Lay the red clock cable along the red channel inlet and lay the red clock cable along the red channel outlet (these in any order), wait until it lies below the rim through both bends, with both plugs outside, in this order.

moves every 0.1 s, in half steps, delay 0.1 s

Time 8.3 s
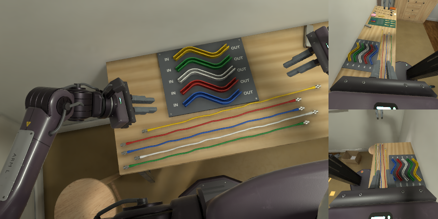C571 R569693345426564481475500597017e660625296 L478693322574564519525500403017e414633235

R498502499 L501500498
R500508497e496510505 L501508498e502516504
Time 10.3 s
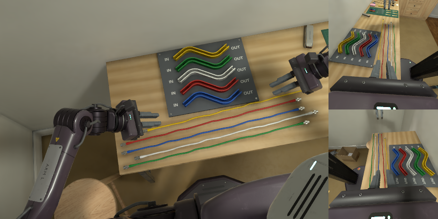C571 R569728345426564481475500597017e659658297 L478728322574564519525500403017e414667235

R500540497e497542503 L500538497e502544504
R500536497e497540503 L500534497e502542504
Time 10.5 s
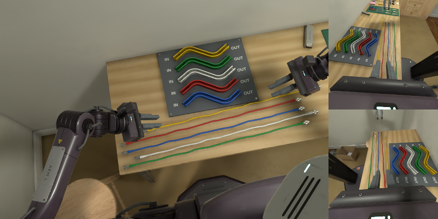C571 R569734345426564481475500597017e659665297 L478734322574564519525500403017e414674235

R501534498e497538503 L500534497e500540503
R501536498e497540503 L500536497e500542503
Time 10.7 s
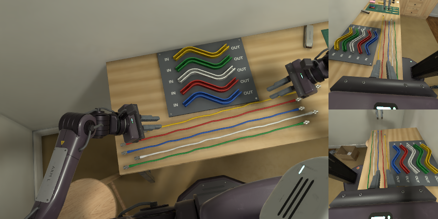C571 R569737345426564481475500597017e659667297 L478737322574564519525500403017e414676235

R500538497e497542503 L501538498e502544504
R500538497e497540503 L501538498e502542504
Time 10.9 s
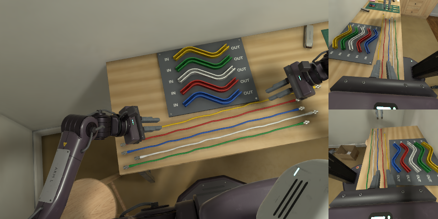C571 R569743345426564481475500597017e659673297 L478742322574564519525500403017e414682235

R501536498e497538503 L500536497e500540503
R501536498e497538503 L500536497e500542503
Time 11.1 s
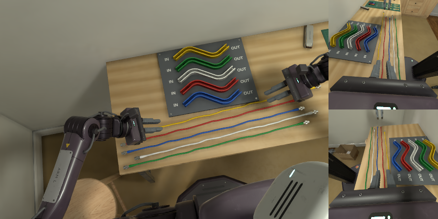C571 R569747345426564481475500597017e659677297 L478747322574564519525500403017e414686235

R500536497e497540503 L501536496e500542503
R500538497e497542503 L501538496e500544503
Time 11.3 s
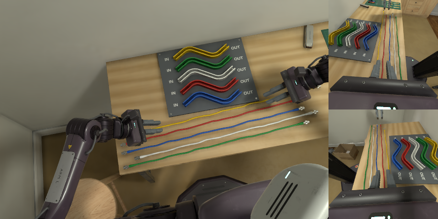C571 R569751345426564481475500597017e659682297 L478751322574564519525500403017e414691235

R501538498e497542503 L500538497e500544503
R501534498e499540502 L501534498e500542503
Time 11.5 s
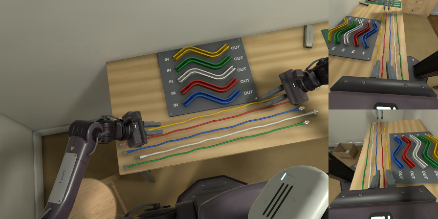C571 R569754345426564481475500597017e659684297 L478754322574564519525500403017e414693235

R501526498e499538502 L501526498e500538503
R500518497e499528502 L500516497e500528503
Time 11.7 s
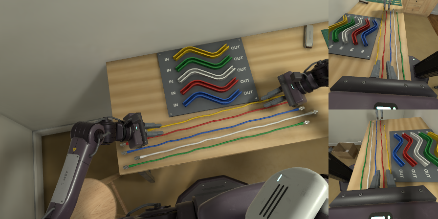C571 R569758345426564481475500597017e660688297 L478758322574564519525500403017e414697235

R500510497 L500508497e500516503
hold
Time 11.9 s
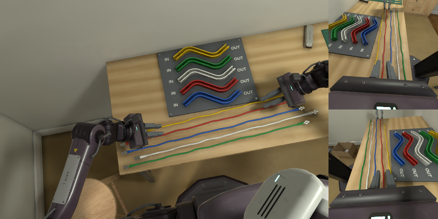C571 R569760345426564481475500597017e660692297 L478760322574564519525500403017e414700235

hold
hold
hold
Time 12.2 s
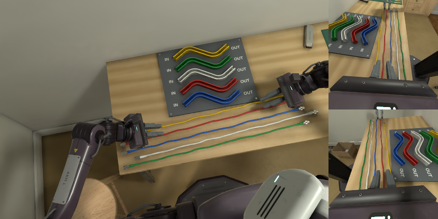C571 R569760345426564481475500597017e660692297 L478760322574564519525500403017e414700235

R500514497 L501516496500502500500
R501530496500502500500 L501532496
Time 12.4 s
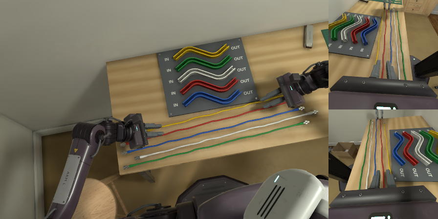C571 R569760345426564481475500597017e660692297 L478760322574564519525500403017e414701235

R501540496 L501540496500502500500
R501540496500502500500 L501542496500502500500
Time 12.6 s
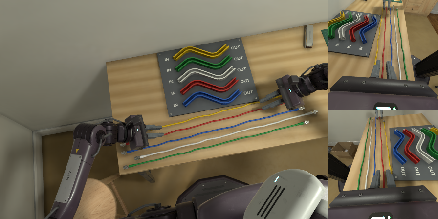C571 R569764345425564481476500597017e659693297 L478764322575564518524500403017e415703236

R500534497 L500536497
R500528497500502500500 L500528497
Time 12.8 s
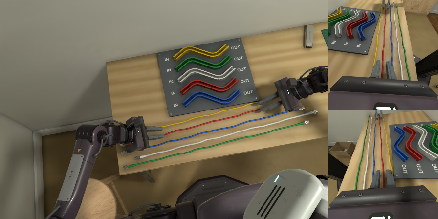C571 R569769344425564482476500597017e659695297 L478769321575564518523500403017e416705237

R500522497 L501522496
R501518498 L500516497
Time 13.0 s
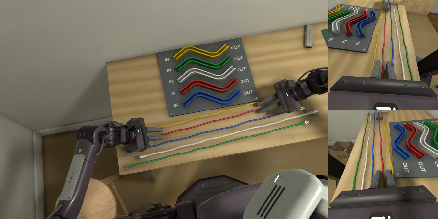C571 R569772344425564482477501597017e658696297 L478772321575564518523500403017e416707237

R501512498 L500512497
R501508498 L500510500
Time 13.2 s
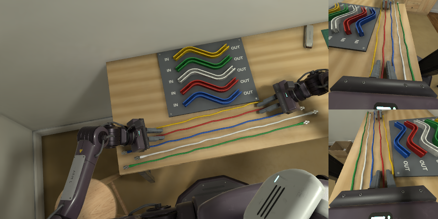C571 R569774344425564482477500597017e658697298 L478774321575564518523500403017e417707237

R501504498
hold
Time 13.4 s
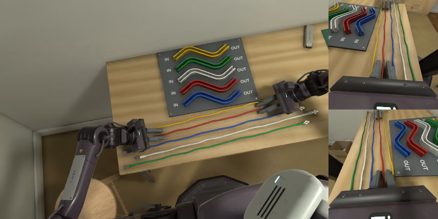C571 R569774344425564482477500597017e658697298 L478774321575564518523500403017e417708237

hold
R501504498500500500483 L498506499500500500483
hold
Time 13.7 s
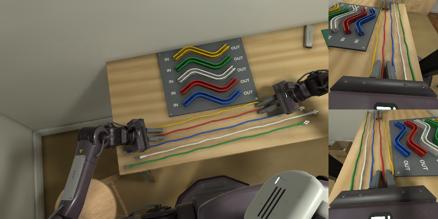C571 R569774344425564482477500597017e658697298 L478774321575564518523500403017e417708237

hold
hold
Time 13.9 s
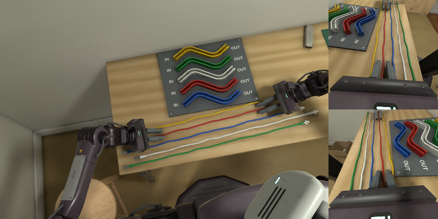C571 R569774344424563482477500597017e658697298 L478774321576563518523500403017e417708237

L501506498
R498504499
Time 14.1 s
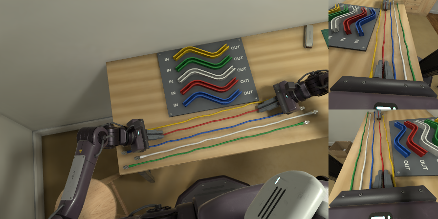C571 R569774344424563482477500597004e658697298 L478774321576563518523500403004e417708238

hold
hold
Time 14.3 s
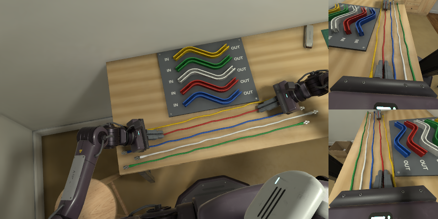C571 R569774344425563482477500597004e658697298 L478774321576563518523500403004e417708238

R498488499501500493500 L501490498499500507500
R498470499502498489500 L501472498498498511500
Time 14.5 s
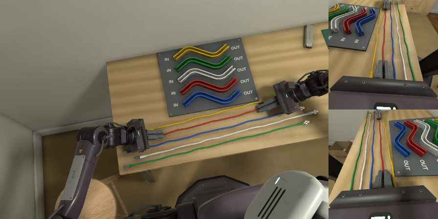C571 R569774344425564482477500597004e658697298 L478774321575564518523500403004e417708238

R500454497503498487500 L501454498497498513500
R501448496503498487500 L503448497497498513500
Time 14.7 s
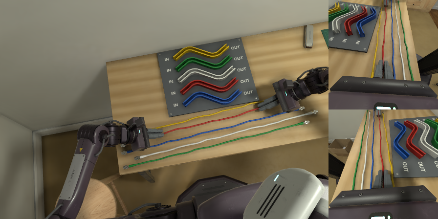C571 R568770345429568482476500597004e658696298 L478770321572568518524500403004e416706237

R501448496503500487500 L503448503498500514500
R501450498503502487500 L502452510498502514500
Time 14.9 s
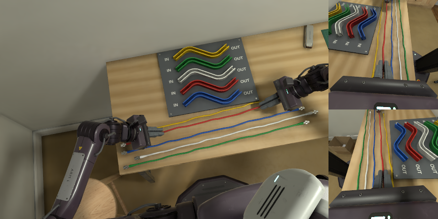C571 R569764344432571483476500597004e659693297 L478764322568572517524500403004e415703237

R500452500502504486500 L503450530497506513500
R500454500502508486500 L504452546497508513500e515524583
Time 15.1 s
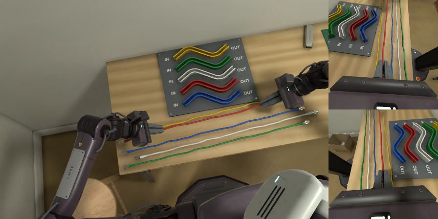C571 R569759344436575485477500597004e660691297 L478759323564575516523501403004e414702240

R500458500503510487500 L506456556497510513500e517512595
R501462498502510489500 L509462556498510511500e515492595
